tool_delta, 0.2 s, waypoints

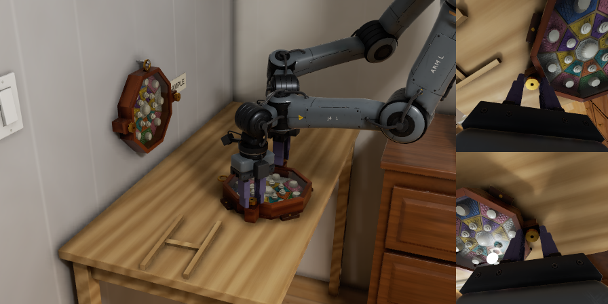R 151 660 1405, 0 100 0, 45 0 89, 33. L 58 659 1166, 0 100 1, 85 0 53, 33. Base. Camera 719, 0 42 91, 100 0 0

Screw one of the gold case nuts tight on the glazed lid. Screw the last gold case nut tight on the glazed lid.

R499499500500500468467 L500501500500499469467
